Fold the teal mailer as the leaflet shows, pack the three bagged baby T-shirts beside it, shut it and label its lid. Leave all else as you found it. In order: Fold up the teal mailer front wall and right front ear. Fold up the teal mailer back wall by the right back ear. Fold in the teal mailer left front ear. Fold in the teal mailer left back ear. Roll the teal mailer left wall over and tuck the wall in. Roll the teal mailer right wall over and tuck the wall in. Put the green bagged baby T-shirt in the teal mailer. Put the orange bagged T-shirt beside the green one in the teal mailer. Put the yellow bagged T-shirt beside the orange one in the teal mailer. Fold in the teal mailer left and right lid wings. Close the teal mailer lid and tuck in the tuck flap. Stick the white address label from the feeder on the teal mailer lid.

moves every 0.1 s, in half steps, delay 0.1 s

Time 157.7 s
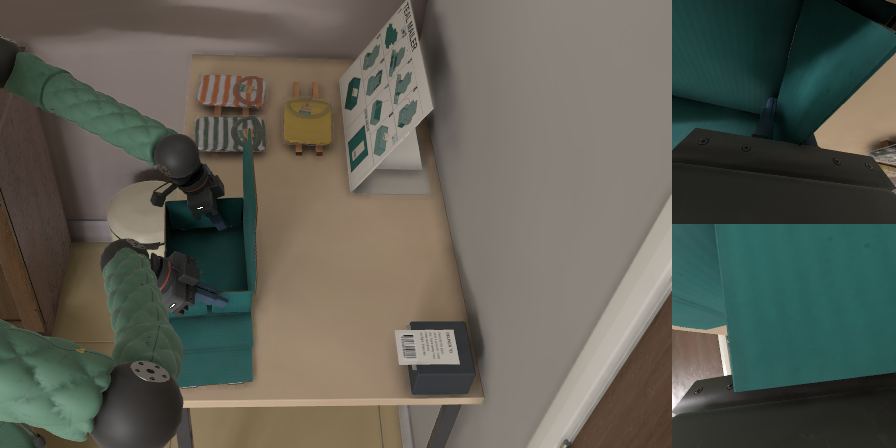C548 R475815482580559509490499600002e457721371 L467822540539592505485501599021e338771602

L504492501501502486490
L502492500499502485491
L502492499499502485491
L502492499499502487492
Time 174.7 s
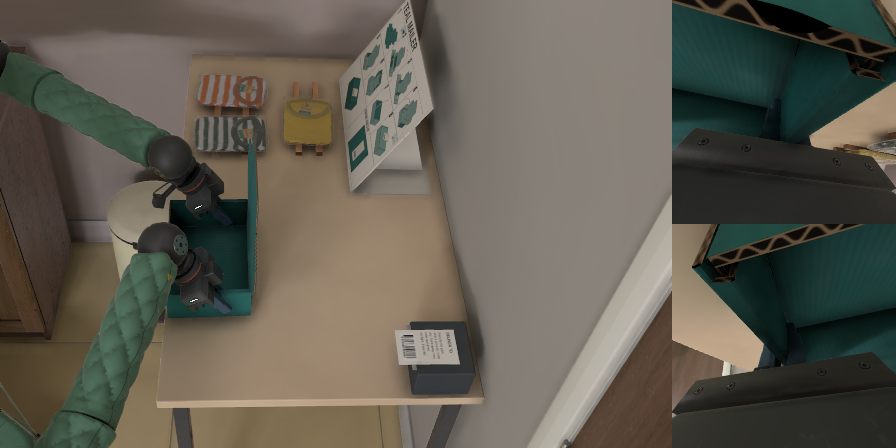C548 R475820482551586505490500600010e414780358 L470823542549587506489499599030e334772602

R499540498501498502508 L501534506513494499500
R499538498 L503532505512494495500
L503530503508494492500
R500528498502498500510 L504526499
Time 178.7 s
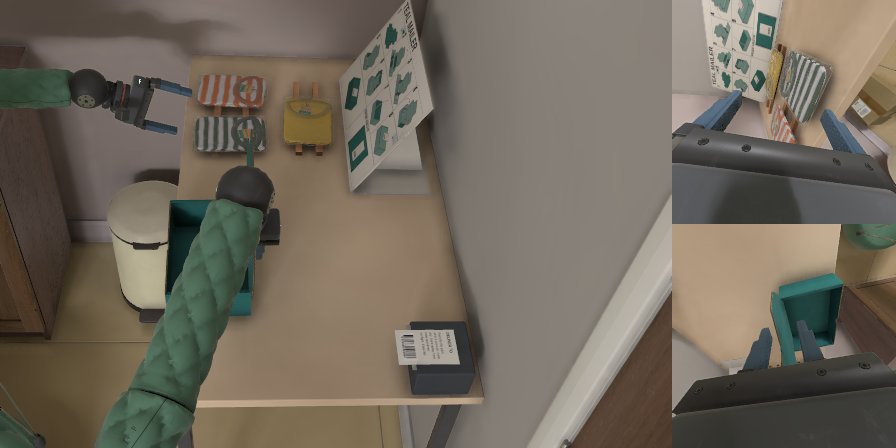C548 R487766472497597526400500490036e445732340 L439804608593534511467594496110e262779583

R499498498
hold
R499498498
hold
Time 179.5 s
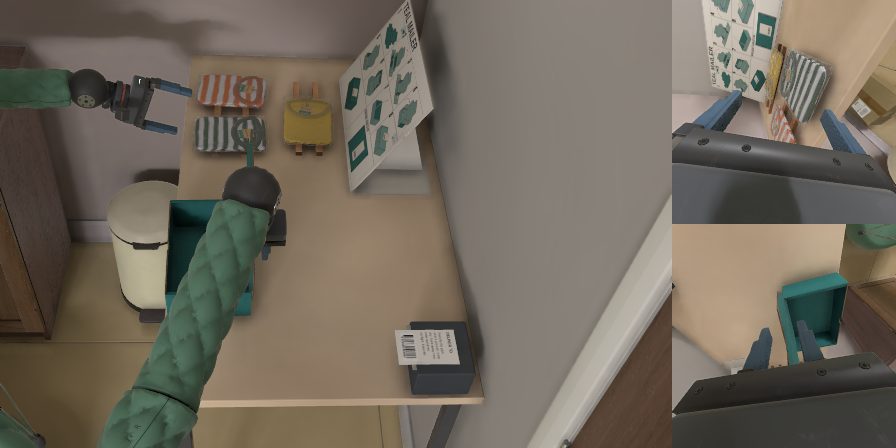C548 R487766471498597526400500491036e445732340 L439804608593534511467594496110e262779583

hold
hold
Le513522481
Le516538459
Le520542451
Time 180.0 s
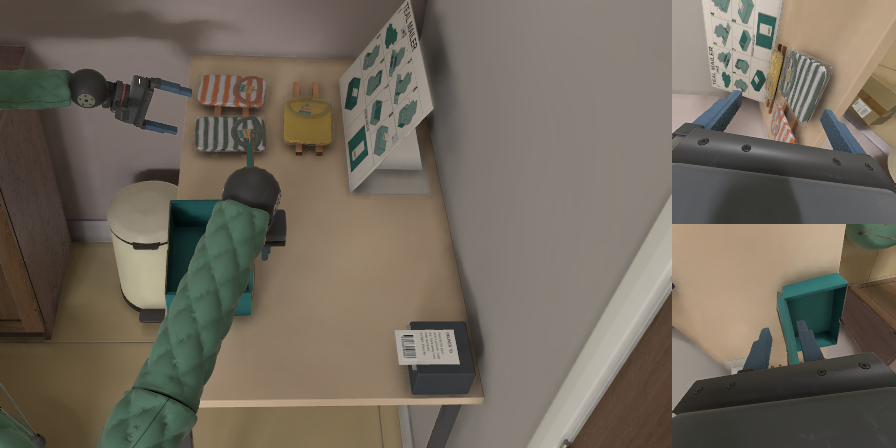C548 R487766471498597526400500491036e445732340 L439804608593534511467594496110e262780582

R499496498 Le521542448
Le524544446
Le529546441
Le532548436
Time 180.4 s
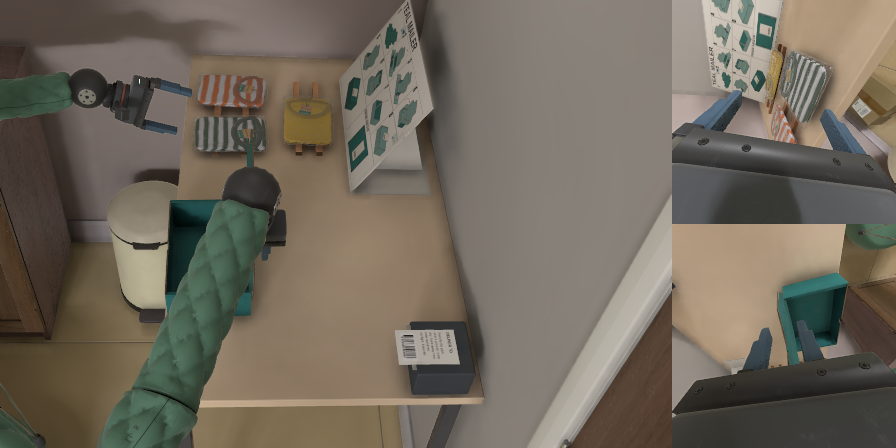C548 R488766471498597526400500491036e445732340 L439804608593534511467594496110e266791567

Le538548431
Le542546428
Le548546423
Le552544424
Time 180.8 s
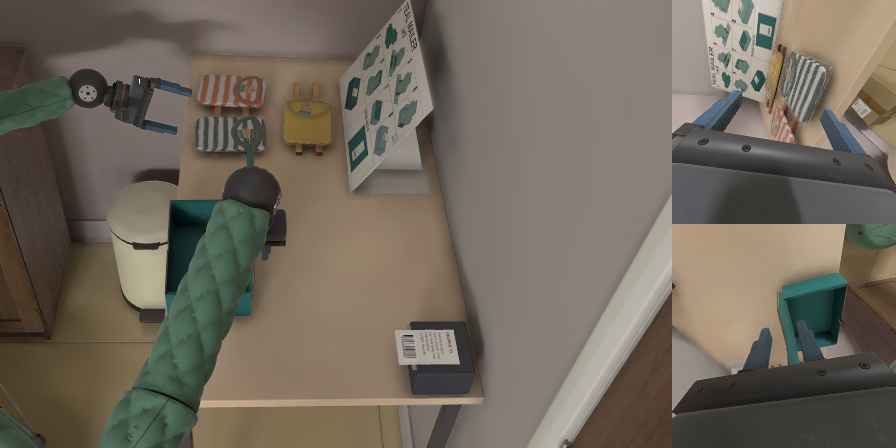C548 R488766471498597526400500491036e445732340 L439804608594534511467594496110e270798555

Le556540425
Le543526449
hold
hold
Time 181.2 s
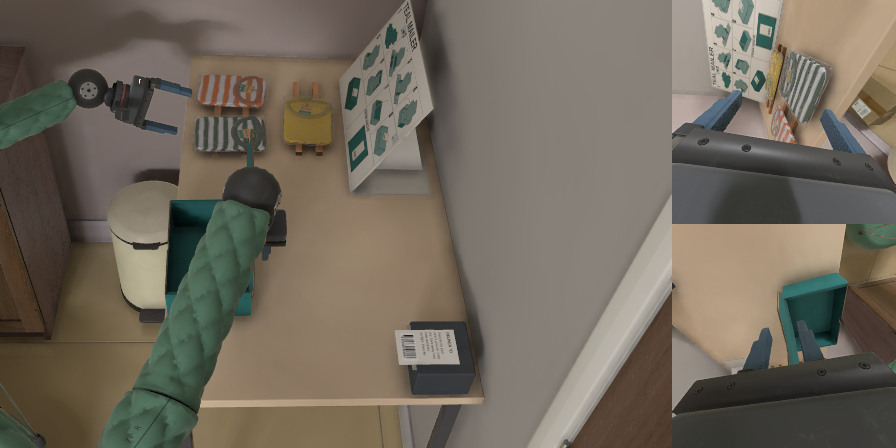C548 R488766471498597526400500491036e445732340 L439804608594534511467594496110e279806540

L508508500
L518520500
L522524501500502500500
L522522501
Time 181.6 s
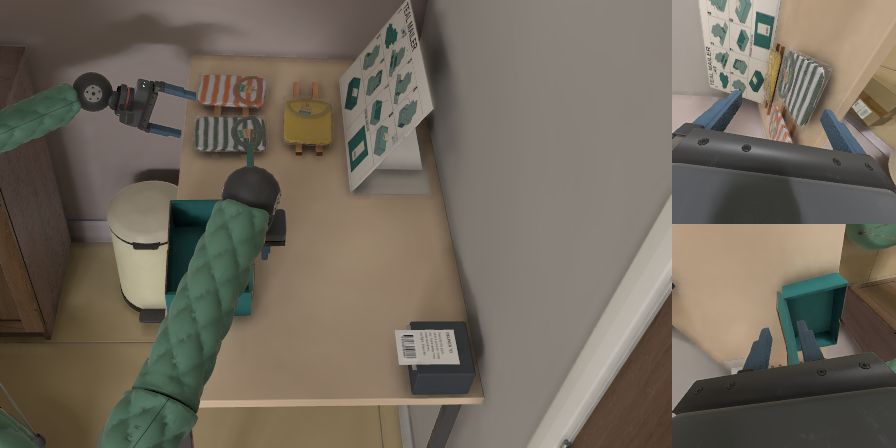C548 R488766471498597526400500491036e445732340 L442808609594534511467594496110e281806541

L526514502
L531510501
L533502502
L531498501
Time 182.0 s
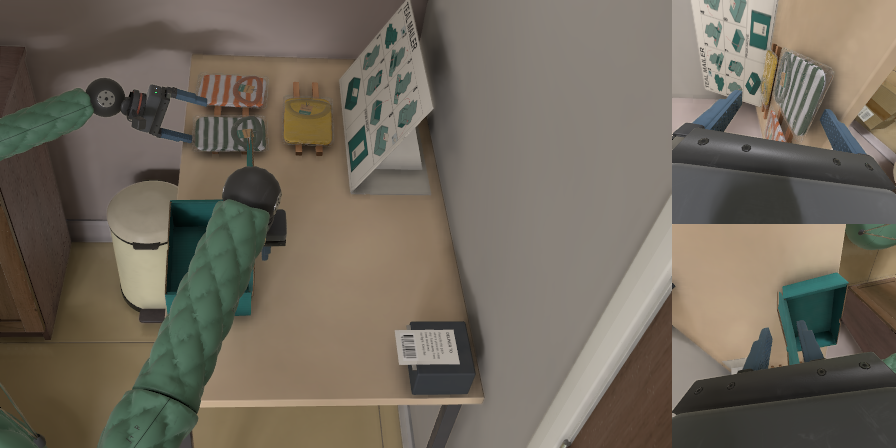C548 R487766471498597526400500491036e445732340 L449811609594534510466594496110e287807543

L518498500
L506500499500500500460
L500500498500500500460
L500498498502500500460
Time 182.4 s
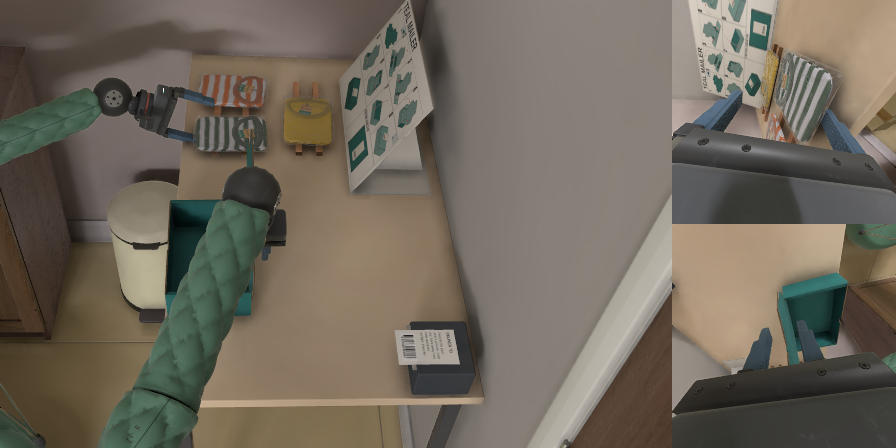C548 R487766471498597526400500491036e445732340 L451811609593534510466594496099e290807543

L500496500502500499460
L498496500500500498460
L497496497500500500460
L497496497500500500462
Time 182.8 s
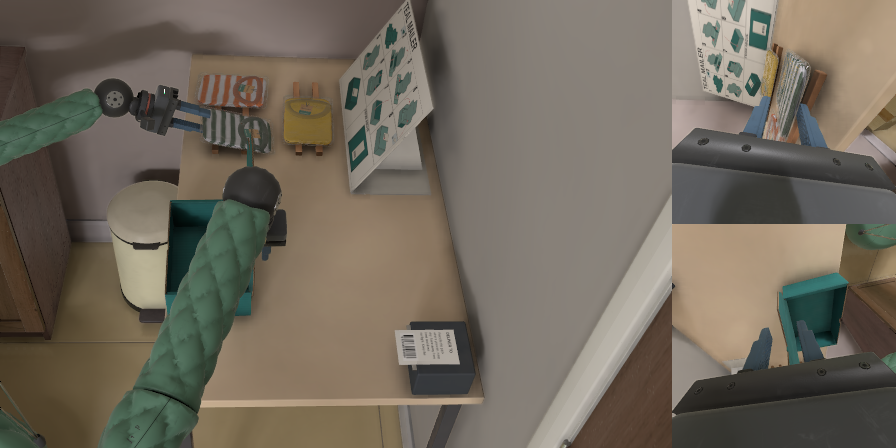C548 R488766471498597526400500491036e445732340 L451811610593534511466594496019e290807543

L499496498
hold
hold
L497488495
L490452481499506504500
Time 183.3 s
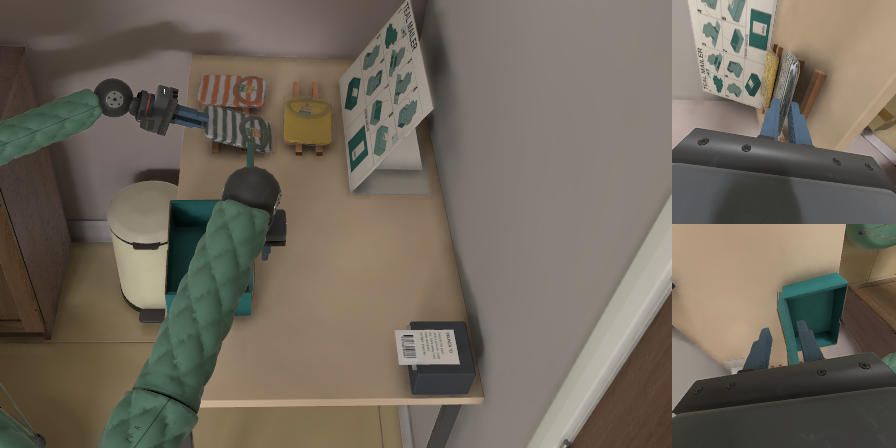C548 R488766471498597526400500491036e445732340 L451811610593534511466594496013e290807543

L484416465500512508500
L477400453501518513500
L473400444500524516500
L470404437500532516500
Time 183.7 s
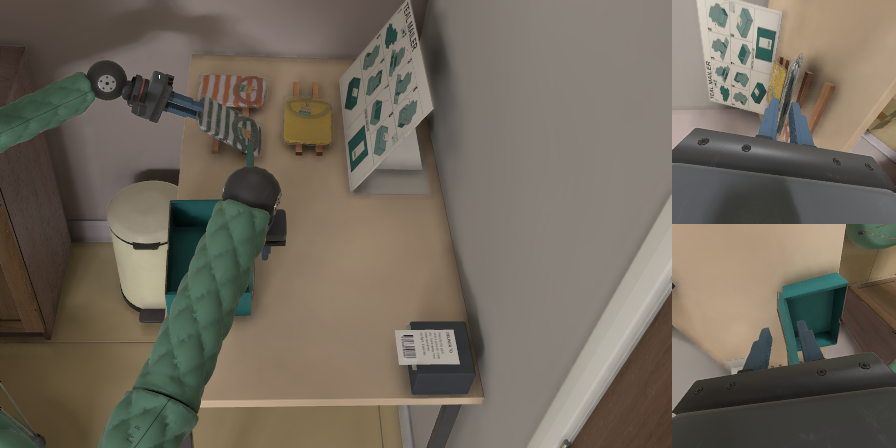C548 R487766471498597526400500491036e445732340 L448795602591541502459591500016e286804551

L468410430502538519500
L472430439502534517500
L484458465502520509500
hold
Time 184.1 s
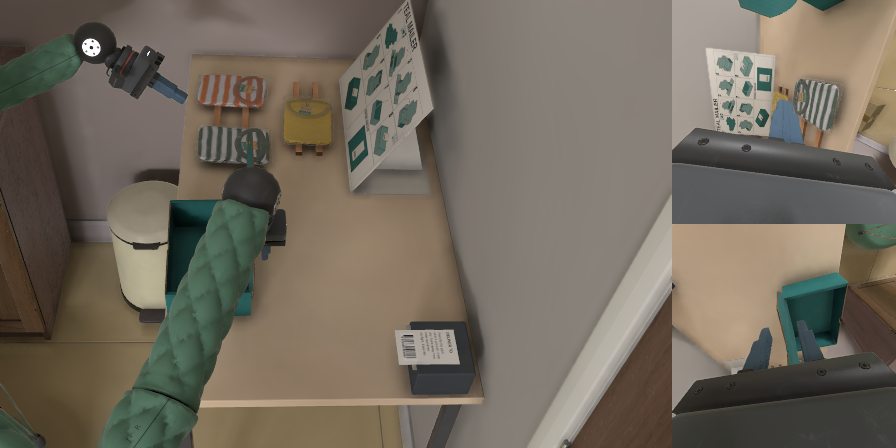C548 R487766471498597526400500491036e445732340 L442778589583552482449585512000e283796567

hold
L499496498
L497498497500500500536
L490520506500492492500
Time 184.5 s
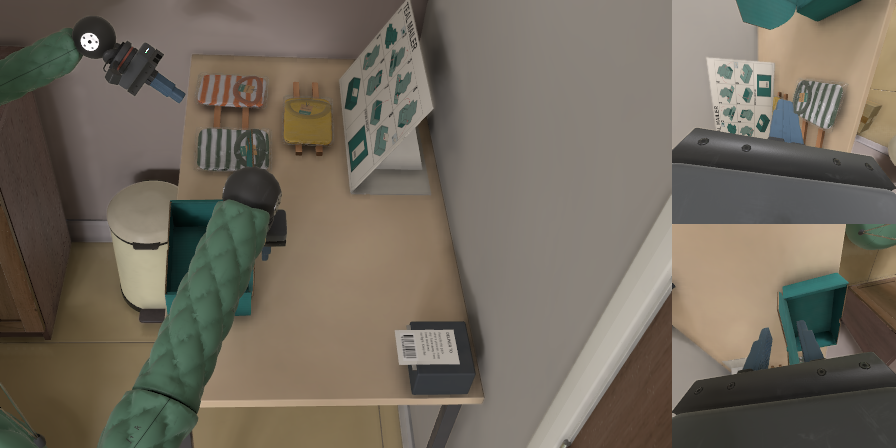C548 R488766471498597526400500491036e445732340 L442778589583552481449585513000e283796568

L483552518499482479500
L476570523497478472500
L475574525497476468500
L477576525497474468500
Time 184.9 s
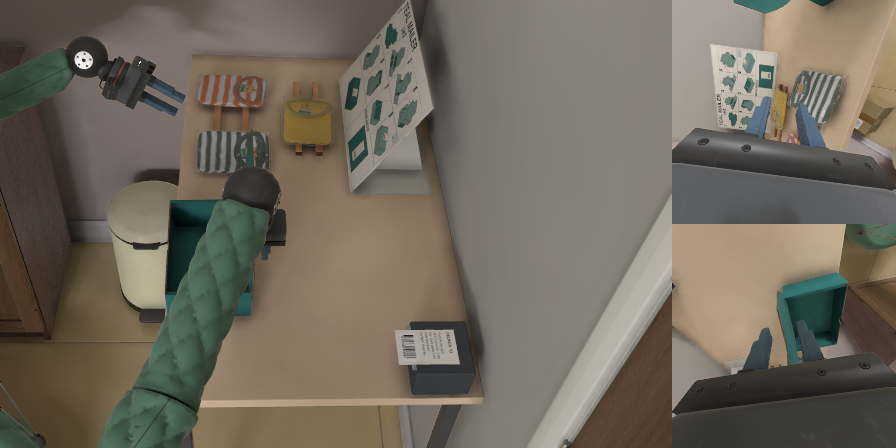C548 R487766471498597526400500491036e445732340 L439788592590541489459591507036e277801553

L480578524497474470500
L491578518497480477500
L507578512499488487500
L517564506
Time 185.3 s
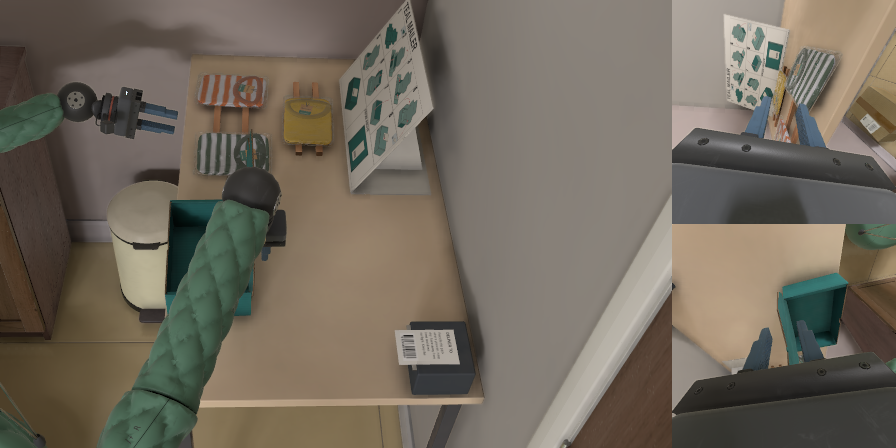C548 R488766471498597526400500491036e445732340 L436807598598520506480598499036e272805534

L522542501500498498500
L527526500
L529524499
L531516501
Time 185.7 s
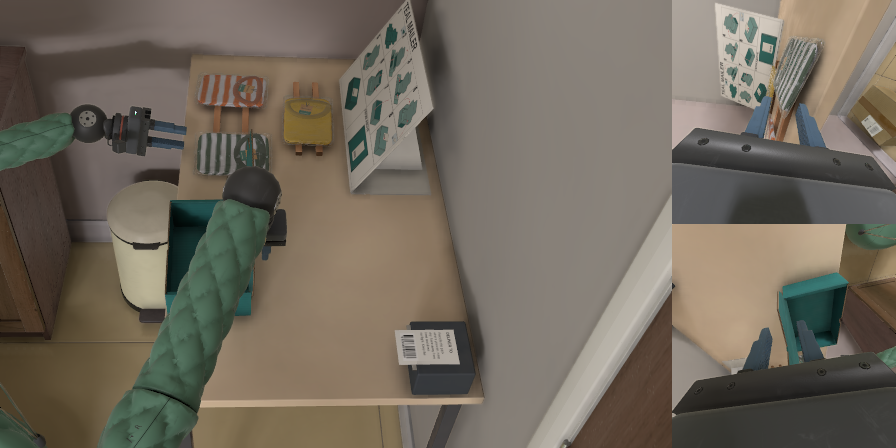C548 R488766471498597526400500491036e445732340 L441816599598519507481598498036e275806535

L533508500
L537500501e549510504
L537498501e549510502
L529498501
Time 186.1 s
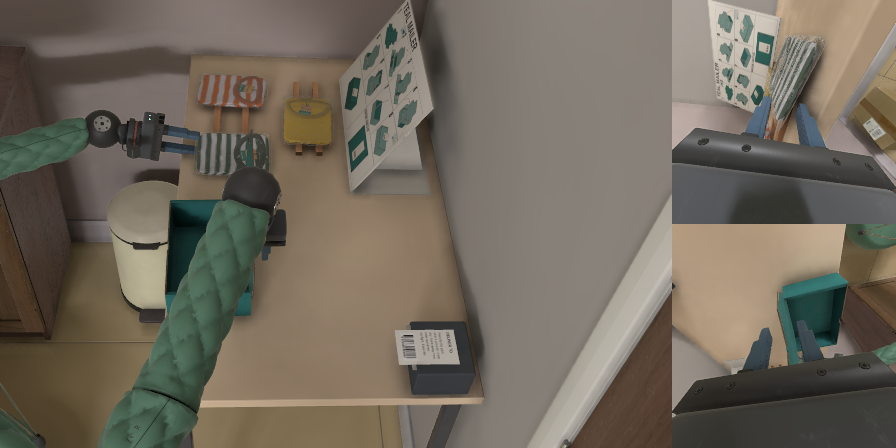C548 R487766471498597526400500491036e445732340 L449819599598519507481598499036e285808536

hold
hold
L498500500500500500464
hold
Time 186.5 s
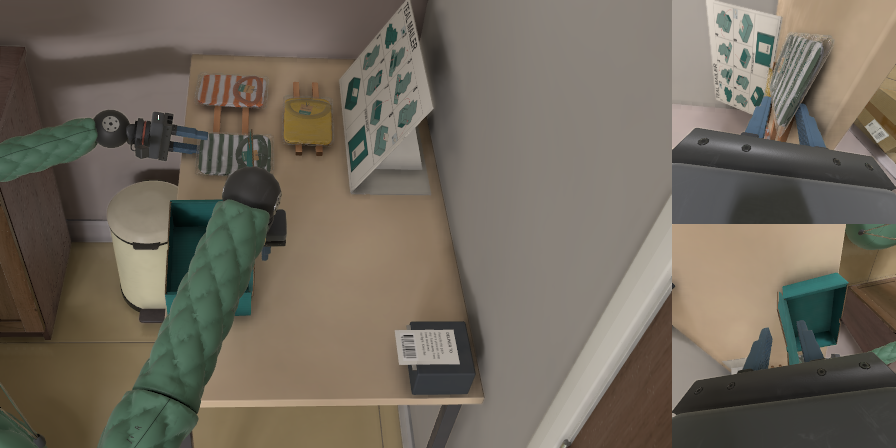C548 R487766471498597526400500491036e445732340 L452819600598519507481598499036e286809536

hold
hold
L499494498
L492466492501502506500
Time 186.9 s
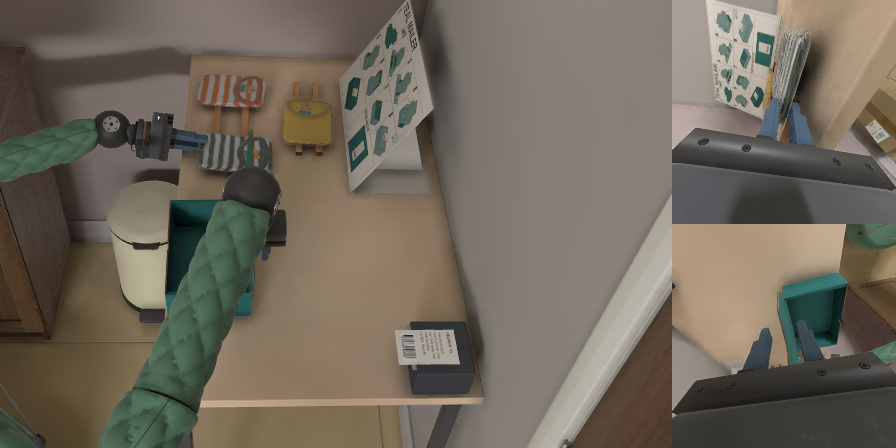C548 R488766471498597526400500491036e445732340 L452820600598518507482598499015e287809536

L486424482499506512500
L480402472500510518500e507500506
L480398466499514520500e510498519
L476398463501518523500
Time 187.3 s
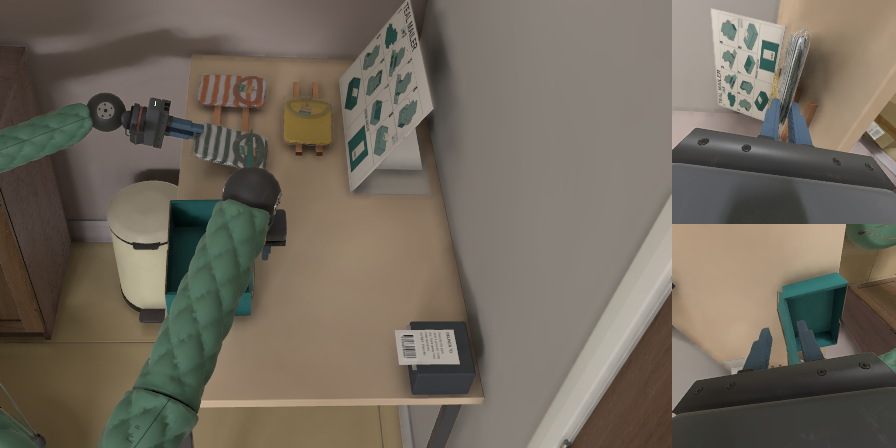C548 R488766471498597526400500491036e445732340 L449804595596528502472596500013e286808538

L473402458502522525500
L479430468502516517500
L491466485501508506500
hold
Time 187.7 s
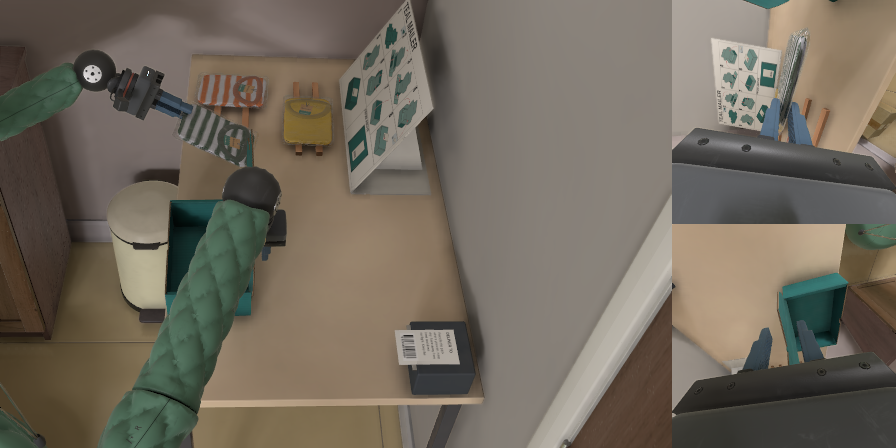C548 R487766471498597526400500491036e445732340 L445787589590542491458591505013e285805548

hold
hold
hold
L497496497
hold
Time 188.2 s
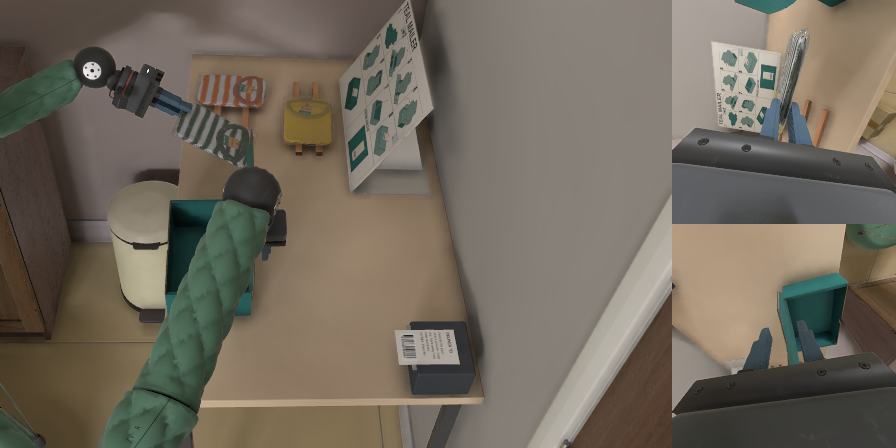C548 R488766471498597526400500491036e445732340 L445787589590542491458591505013e285805548

L499494498
hold
L499496498
hold
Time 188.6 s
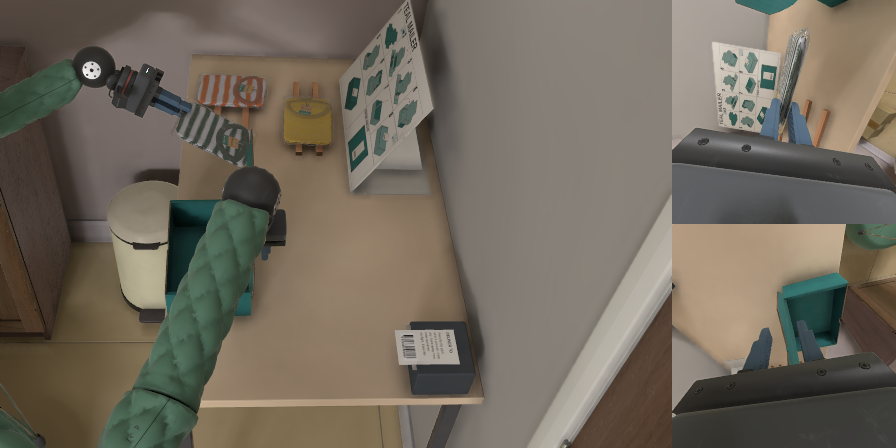C548 R488766471498597526400500491036e445732340 L445787589590542491458591505013e285805548

L494486490499504504500
L482452471502512517500
L469426451506522526500
L459428440508534527500
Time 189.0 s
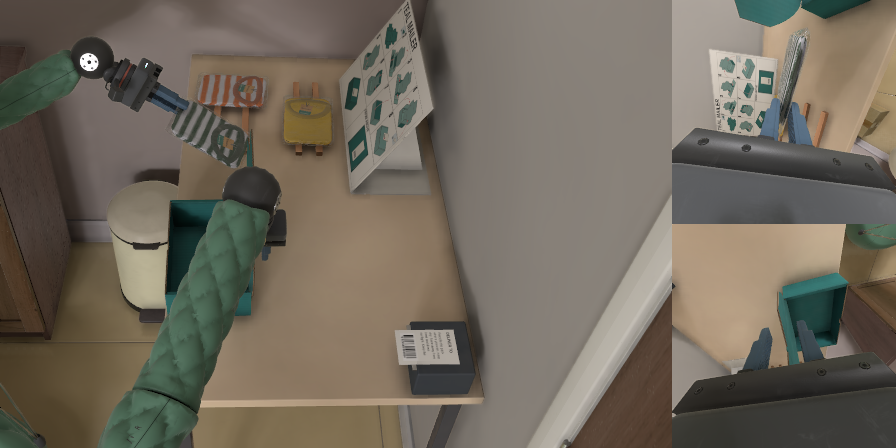C548 R488766471498597526400500491036e445732340 L442779583584551484450586510013e285801558

L457446434505542522500
L457470432503546511500
L469488433501550504500e501470554
L501496436500552500500e538476553
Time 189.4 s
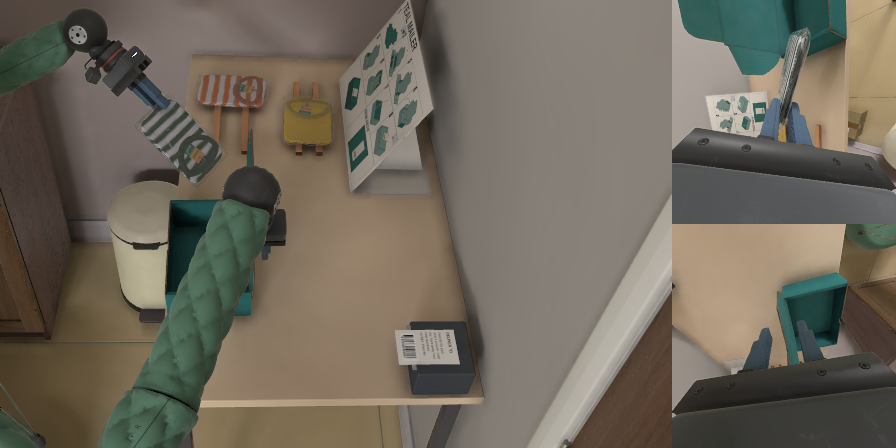C548 R487766471498597526400500491036e445732340 L434772569569560461448580530013e282792574

L536496439500554500500e580478561
L553498443500556500500
L558498448500552502500
L564496450501552502500
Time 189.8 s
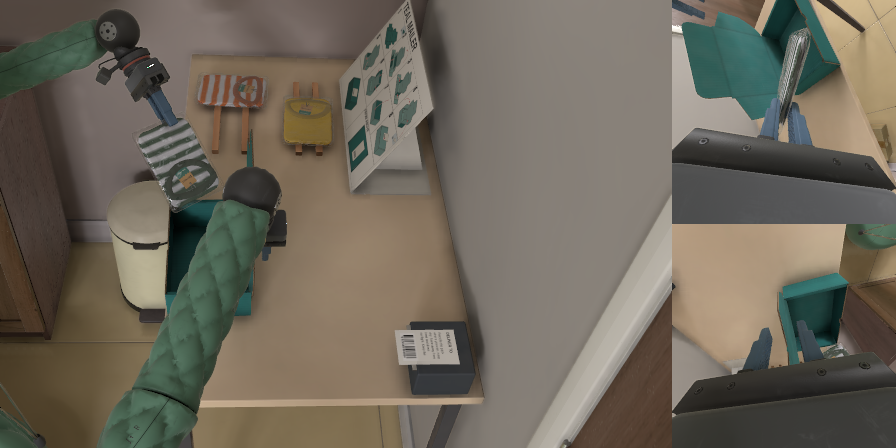C548 R488766471498597526400500491036e445732340 L444773557548561437463580548013e301787587

L568496451504554501500
L567508453504552501500e643482515
L563522452504548501500
L559536446504544501500
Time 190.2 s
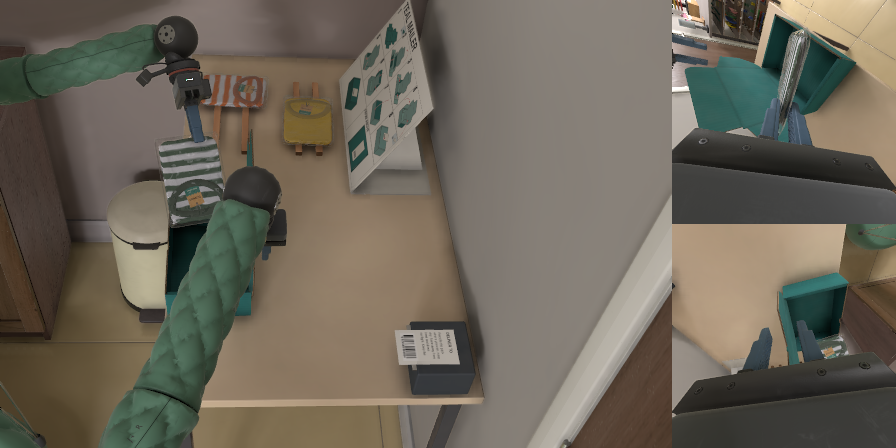C548 R488766471498597526400500491036e445732340 L459776547519563425484578561013e329783591

L548546440506532499500
L526558428506516499500
L510564418506504499500
L505568415506500499500
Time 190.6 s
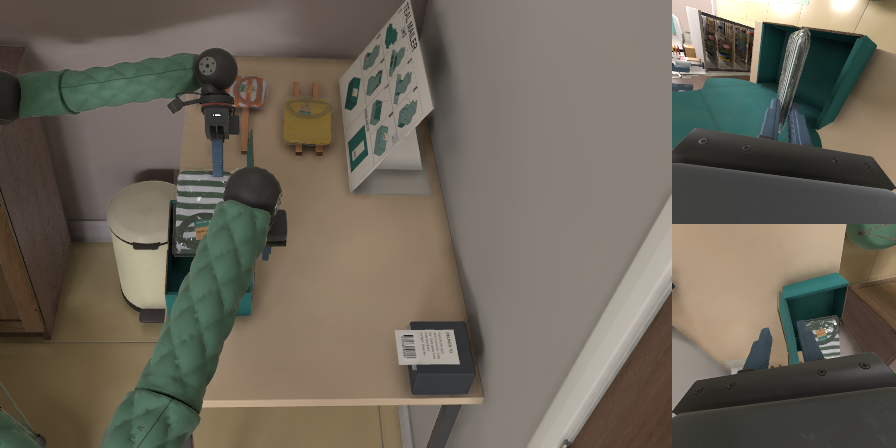C548 R488766471498597526400500491036e445731340 L466789532507566425494575566013e340785585

L505564429500498500500
L505560470478498499500
L506554510464500495500e490534450
L500548525472500497500
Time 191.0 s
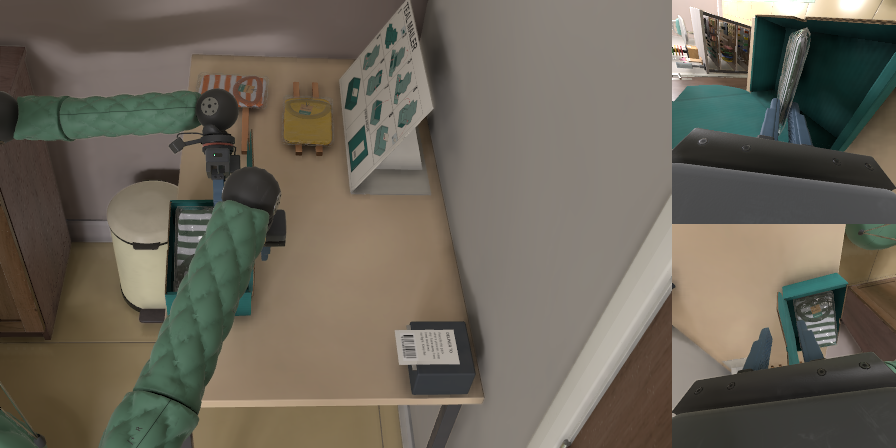C548 R488766471498597526400500491036e445731340 L468802525508555417495583555013e338792576

L498536518500500500510
L497530503545498503500
L498524493577498505524
L500522490584498502500
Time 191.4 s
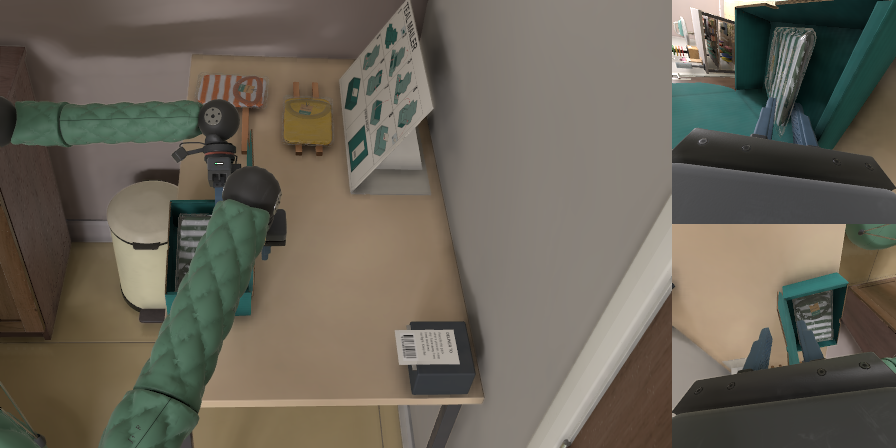C548 R488766471498597526400500491036e445732340 L468809526508567426494575566033e338792577

L500530490577496498517
L500542492569496496500e540486504
L498530500556496497506
L495472503533498498500
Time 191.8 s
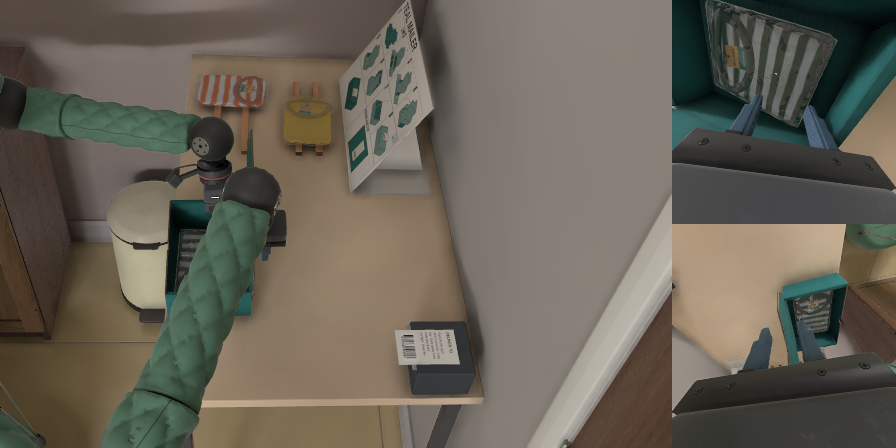C548 R488766471498597526400500491036e445732340 L468818525510596476492525596064e346784584

L491416512
L481404526500498500500
L469420544495494497472
L457448566486484488500
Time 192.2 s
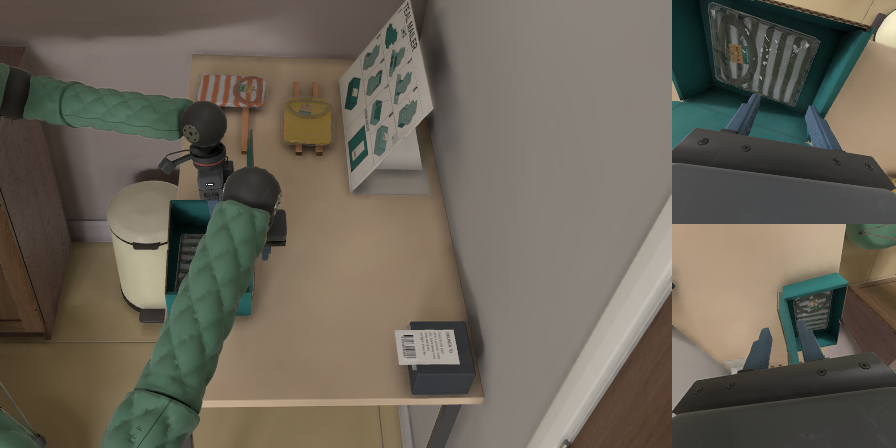C548 R488766471498597526400500491036e445731340 L464800531513597479490522597064e345779591

L447476580480474483500
L445492581478470480500
L446496584479470478500e373504514
L448498584477470478500
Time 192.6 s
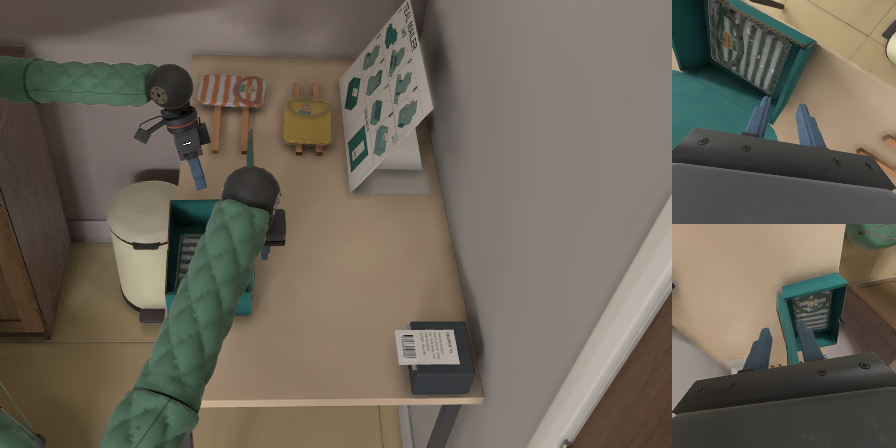C548 R487766471498597526400500491036e445732340 L453797549532590469475539589036e317778598

L454500586477468478500
L461500589479468478500
L466504595479468478500e404518464
L470504596477468478500e419524451
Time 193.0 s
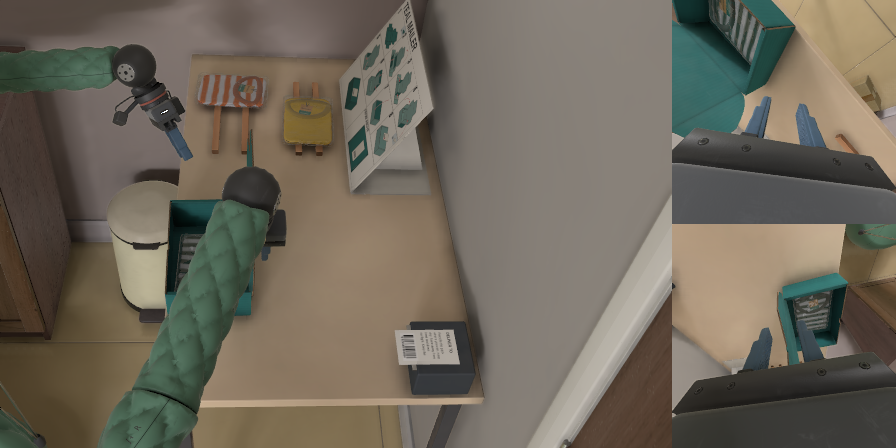C548 R487766471498597526400500491036e445732340 L444798569554577465464559572036e291780594

L472506596477468478500e431528446
L474506599479468476500e444530443
L473506601477466476500e456534438
L474504599477466478500e470534437
